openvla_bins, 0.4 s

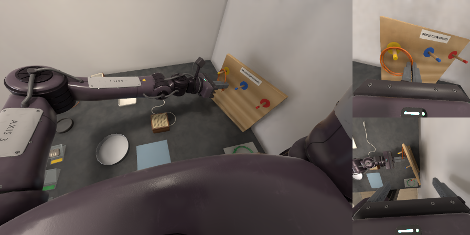R 263 -273 229, 0 50 86, 98 -19 11, 110. L 207 -139 503, 95 -8 29, 25 74 -62, 2. Base. Camera 1327, 0 -50 -86

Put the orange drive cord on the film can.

128 128 128 128 128 128 255 125 127 123 128 128 128 0 128 128 128
